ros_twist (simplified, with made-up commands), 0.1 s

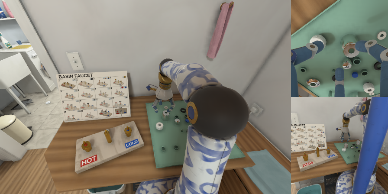R 473 -21 117, 0 0 -100, 44 -90 0, 62, tips 0 -39 147, 34 19 147, -33 20 147. Base. Camera 25 139 571, 77 -11 -62, -14 -99 0

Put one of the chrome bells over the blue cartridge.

twist: {linear: {x: 0.038, y: -0.097, z: -0.078}, angular: {x: 0.04, y: 0.02, z: 0.07}}
gripper: {position: 0.062}
thumb: {thumb_x: 0.000, thumb_y: 0.000, thumb_z: 0.000}
index: {index_x: 0.000, index_y: 0.000, index_z: 0.000}
middle: {middle_x: 0.000, middle_y: 0.000, middle_z: 0.000}
cmd_vel: {linear: {x: 0.000, y: 0.000}, angular: {z: 0.00}}
